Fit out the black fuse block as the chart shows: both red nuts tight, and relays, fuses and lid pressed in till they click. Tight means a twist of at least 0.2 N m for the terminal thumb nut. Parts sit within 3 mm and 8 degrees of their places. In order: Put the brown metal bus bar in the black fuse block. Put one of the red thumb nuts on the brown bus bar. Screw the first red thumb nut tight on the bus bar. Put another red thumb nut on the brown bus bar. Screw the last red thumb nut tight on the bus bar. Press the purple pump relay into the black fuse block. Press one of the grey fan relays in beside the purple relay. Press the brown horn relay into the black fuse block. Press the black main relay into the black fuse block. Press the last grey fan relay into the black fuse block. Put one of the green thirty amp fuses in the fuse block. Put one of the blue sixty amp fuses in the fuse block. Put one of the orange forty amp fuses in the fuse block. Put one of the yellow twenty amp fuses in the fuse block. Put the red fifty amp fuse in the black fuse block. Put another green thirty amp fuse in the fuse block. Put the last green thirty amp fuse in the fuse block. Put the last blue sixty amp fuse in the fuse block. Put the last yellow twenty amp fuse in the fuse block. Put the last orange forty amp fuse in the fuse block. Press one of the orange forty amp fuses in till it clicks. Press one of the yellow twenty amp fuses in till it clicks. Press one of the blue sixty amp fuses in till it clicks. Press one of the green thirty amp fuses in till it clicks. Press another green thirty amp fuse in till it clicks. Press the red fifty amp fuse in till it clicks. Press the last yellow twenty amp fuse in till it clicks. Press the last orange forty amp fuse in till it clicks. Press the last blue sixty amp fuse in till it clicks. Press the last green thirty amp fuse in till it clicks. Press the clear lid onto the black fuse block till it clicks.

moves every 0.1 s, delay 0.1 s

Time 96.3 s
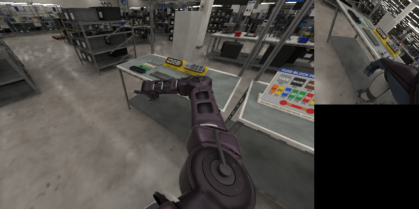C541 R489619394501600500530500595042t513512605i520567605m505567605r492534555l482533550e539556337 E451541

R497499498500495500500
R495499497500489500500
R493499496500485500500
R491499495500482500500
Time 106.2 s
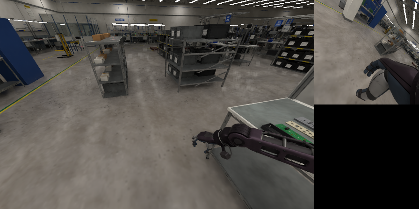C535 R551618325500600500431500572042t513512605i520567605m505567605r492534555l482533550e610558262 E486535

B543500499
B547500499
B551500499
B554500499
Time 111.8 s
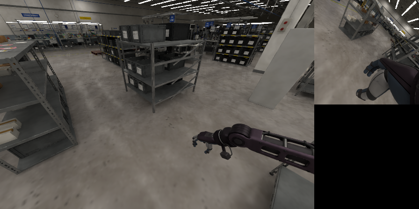C535 R551618325500600500431500572042t513512605i520567605m505567605r492534555l482533550e610558262 E486535

B570497452
B570497453
B572497451
B574497450
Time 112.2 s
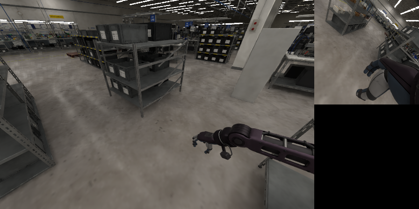C535 R551618325500600500431500572042t513512605i520567605m505567605r492534555l482533550e610558262 E486535

B574497450
B573496451
B573496450
B574496450
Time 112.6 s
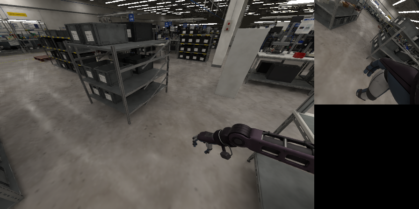C535 R551618325500600500431500572042t513512605i520567605m505567605r492534555l482533550e611558262 E486535

B572497451
B573497450
B573497450
B572497451
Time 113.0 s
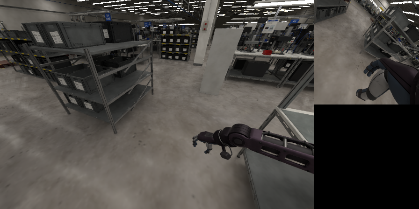C535 R551618325500600500431500572042t513512605i520567605m505567605r492534555l482533550e610558262 E486535

B571497452
B570497452
B569497453
B567497455
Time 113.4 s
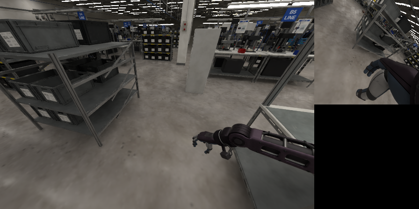C535 R551618325500600500431500572042t513512605i520567605m505567605r492534555l482533550e610558262 E486535

B566497456
B565497456
B563498457
B560498459
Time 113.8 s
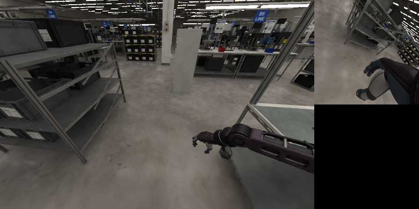C536 R551619324500600500431500572042t513512605i520567605m505567605r492534555l482533550e610558261 E486535

B559498460
B555498463
B553498464
B551498465
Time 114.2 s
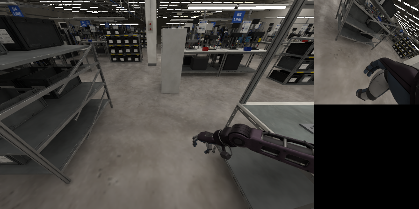C536 R551619324500600500431500572042t513512605i520567605m505567605r492534555l482533550e610558261 E486535

B549499467
B546499469
B542499471
B539499473
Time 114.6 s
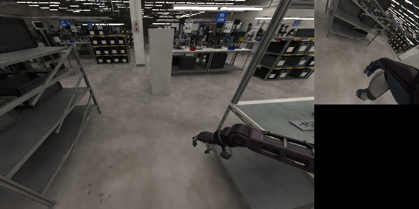C536 R551619324500600500431500572042t513512605i520567605m505567605r492534555l482533550e611558261 E486535

B536499476
B533499478
B530499479
B526500482
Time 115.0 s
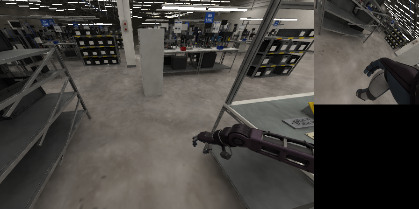C536 R551619324500600500431500572042t513512605i520567605m505567605r492534555l482533550e610558260 E486535

B523500485
B519500487
B516500489
B512500492
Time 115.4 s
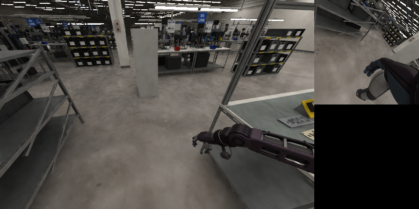C536 R551619324500600500431500572042t513512605i520567605m505567605r492534555l482533550e610558260 E486535

B508500495
B504500497
B503500499
B508500500
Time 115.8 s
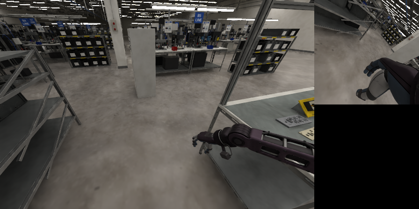C536 R551619324500600500431500572042t513512605i520567605m505567605r492534555l482533550e610558260 E486535

B517500500
B527500499
B537500499
B546500500
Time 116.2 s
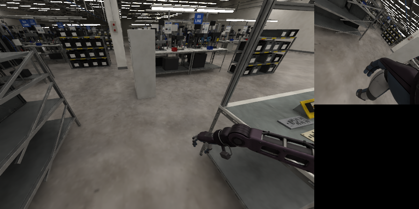C535 R551618325500600500431500572042t513512605i520567605m505567605r492534555l482533550e609558264 E486535

B553500500
B557500499
B562500499
B565500500
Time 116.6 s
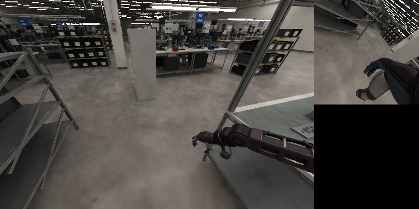C535 R551618325500600500431500572042t513512605i520567605m505567605r492534555l482533550e609558264 E486535

B566500500
B565500499
B563500499
B561500499
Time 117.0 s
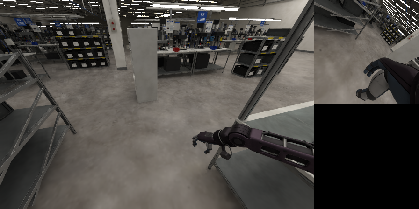C536 R551619324500600500431500572042t513512605i520567605m505567605r492534555l482533550e610558263 E486535

B556500500
B549500500
B541500499
B533499499
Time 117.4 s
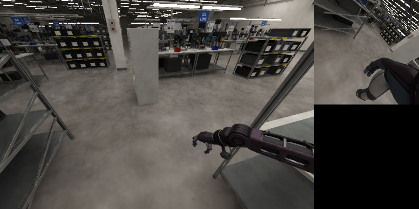C536 R551619324500600500431500572042t513512605i520567605m505567605r492534555l482533550e610558261 E486535

B524499500
B514500500
hold
hold
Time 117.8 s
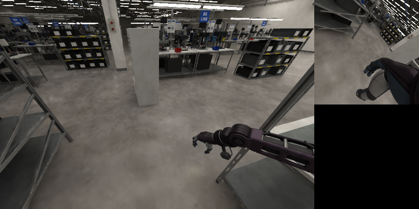C536 R551619324500600500431500572042t513512605i520567605m505567605r492534555l482533550e610558258 E486535

hold
hold
hold
hold
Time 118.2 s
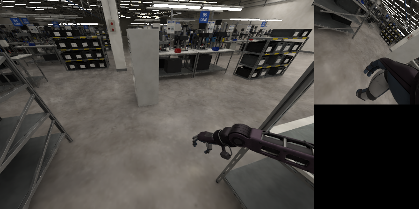C535 R551618325500600500431500572042t513512605i520567605m505567605r492534555l482533550e610558260 E486535

hold
hold
B501500500
B506500500
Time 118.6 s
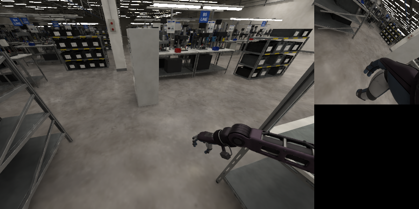C535 R551618325500600500431500572042t513512605i520567605m505567605r492534555l482533550e610558260 E486535

B514500500
B524501501
B533501501
B540501501
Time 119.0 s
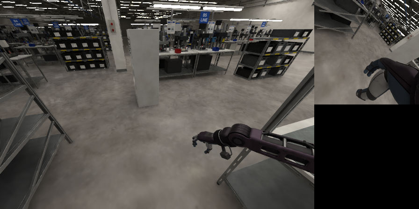C535 R551618325500600500431500572042t513512605i520567605m505567605r492534555l482533550e609558264 E486535

B547501501
B554502501
B558502501
B562502501
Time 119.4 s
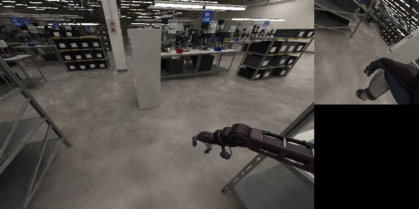C535 R551618325500600500431500572042t513512605i520567605m505567605r492534555l482533550e609558264 E486535

B565502501
B567502501
B566502502
B566502502
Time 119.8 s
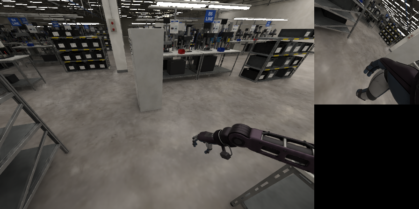C536 R551619324500600500431500572042t513512605i520567605m505567605r492534555l482533550e609558263 E486535

B564502501
B562502501
B555502501
B552501501
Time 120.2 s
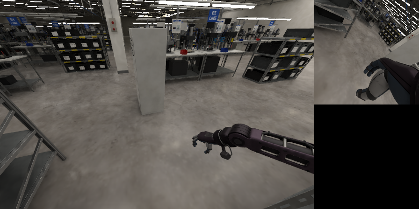C536 R551619324500600500431500572042t513512605i520567605m505567605r492534555l482533550e610558262 E486535

B544501501
B537501501
B530501501
B521501500
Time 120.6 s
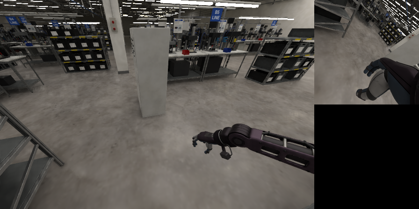C536 R551619324500600500431500572042t513512605i520567605m505567605r492534555l482533550e610558261 E486535

B511500500
B504500500
B503500498
B506500496
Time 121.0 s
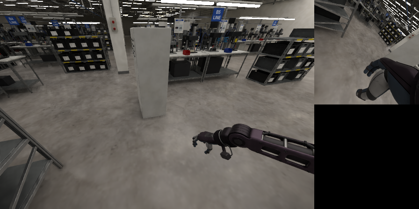C536 R551618324500600500431500572042t513512605i520567605m505567605r492534555l482533550e610558260 E486535

B510500493
B514500491
B518500488
B521500486
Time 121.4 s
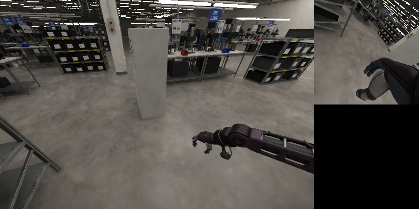C535 R551618325500600500431500572042t513512605i520567605m505567605r492534555l482533550e610558261 E486535

B524500484
B527499482
B531499479
B534499476
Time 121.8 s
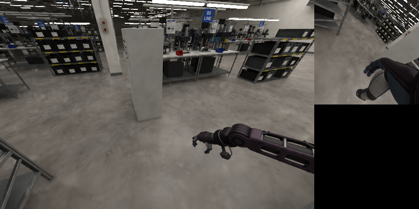C535 R551618325500600500431500572042t513512605i520567605m505567605r492534555l482533550e610558261 E486535

B538499474
B541499472
B544499471
B547499468
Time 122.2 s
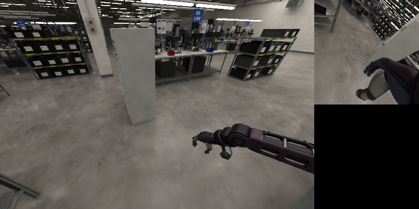C535 R551618325500600500431500572042t513512605i520567605m505567605r492534555l482533550e610558262 E486535

B549499467
B552498465
B555498463
B557498461
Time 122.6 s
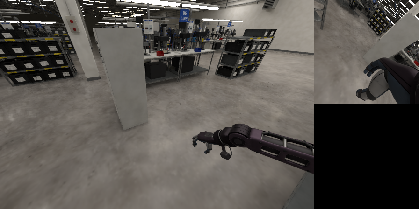C535 R551618325500600500431500572042t513512605i520567605m505567605r492534555l482533550e610558262 E486535

B558498460
B562497458
B563497457
B565497456
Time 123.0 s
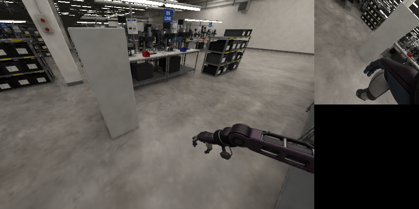C535 R551618325500600500431500572042t513512605i520567605m505567605r492534555l482533550e610558262 E486535

B567498455
B568498454
B570497452
B572496451
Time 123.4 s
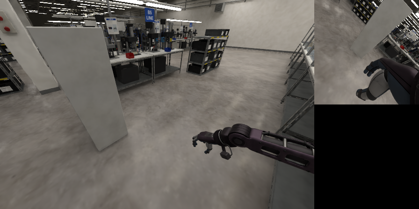C535 R551618325500600500431500572042t513512605i520567605m505567605r492534555l482533550e610558262 E486535

B571497452
B572497452
B572497451
B574496450
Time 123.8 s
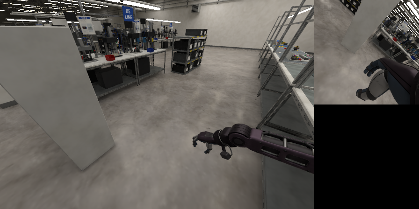C535 R551618325500600500431500572042t513512605i520567605m505567605r492534555l482533550e610558262 E486535

B573497450
B575497449
B574497450
B574496450
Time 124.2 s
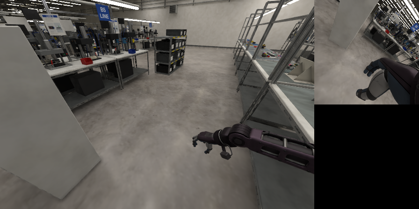C535 R551618325500600500431500572042t513512605i520567605m505567605r492534555l482533550e610558262 E486535

B573496450
B572497451
B571497452
B570497453
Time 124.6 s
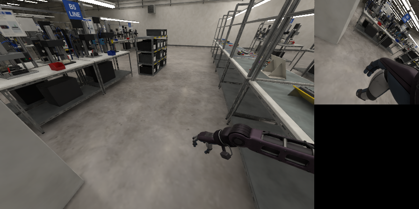C536 R551619324500600500431500572042t513512605i520567605m505567605r492534555l482533550e610558261 E486535

B569497453
B567497454
B567497454
B565497456
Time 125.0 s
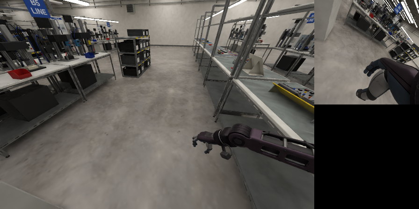C535 R551618325500600500431500572042t513512605i520567605m505567605r492534555l482533550e610558262 E486535

B562498458
B561498459
B559498460
B556498462
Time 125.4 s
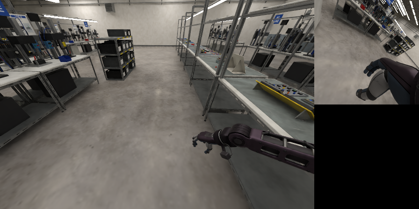C535 R551619324500600500431500572042t513512605i520567605m505567605r492534555l482533550e611558261 E486535

B555498463
B551498465
B548499467
B546499469
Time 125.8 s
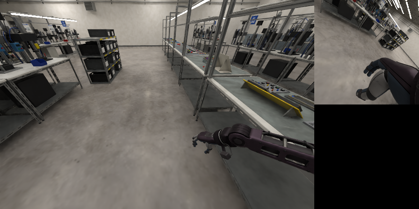C536 R551619324500600500431500572042t513512605i520567605m505567605r492534555l482533550e610558261 E486535

B544499471
B540499473
B536499475
B533499477
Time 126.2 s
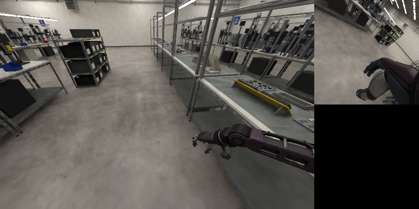C536 R551619324500600500431500572042t513512605i520567605m505567605r492534555l482533550e611558260 E486535

B530499479
B527500482
B524500485
B521500486
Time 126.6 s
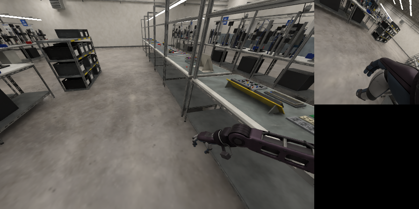C536 R551619324500600500431500572042t513512605i520567605m505567605r492534555l482533550e610558260 E486535

B516500489
B512500491
B509500494
B506500496
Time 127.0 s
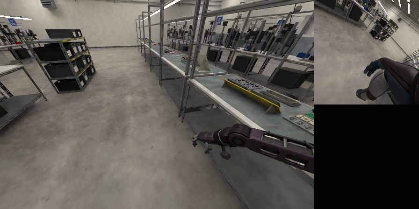C536 R551619324500600500431500572042t513512605i520567605m505567605r492534555l482533550e610558260 E486535

hold
B502500500
B505500501
B508500500
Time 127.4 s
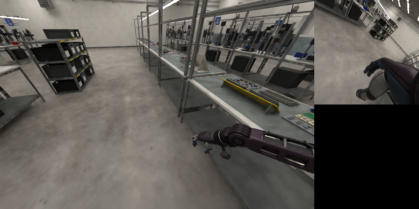C535 R551618325500600500431500572042t513512605i520567605m505567605r492534555l482533550e610558261 E486535

B512500500
B515500500
B519500500
B522500500
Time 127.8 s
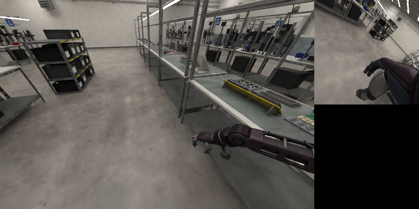C535 R551618325500600500431500572042t513512605i520567605m505567605r492534555l482533550e610558261 E486535

B525500500
B528500500
B531500501
B534500501
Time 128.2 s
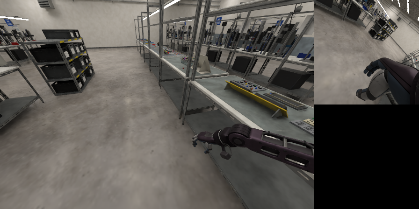C535 R551618325500600500431500572042t513512605i520567605m505567605r492534555l482533550e610558262 E486535

B537500500
B540500500
B542500500
B545500501
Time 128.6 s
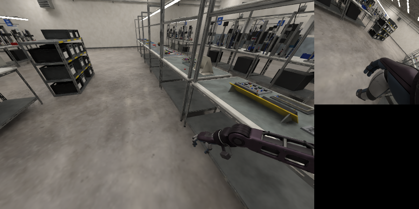C535 R551618325500600500431500572042t513512605i520567605m505567605r492534555l482533550e610558262 E486535

B548500501
B551500500
B552500500
B555500501
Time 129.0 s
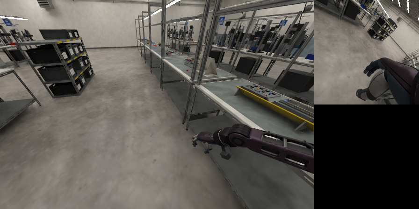C535 R551618325500600500431500572042t513512605i520567605m505567605r492534555l482533550e609558263 E486535

B557500501
B560500500
B562500500
B563500501
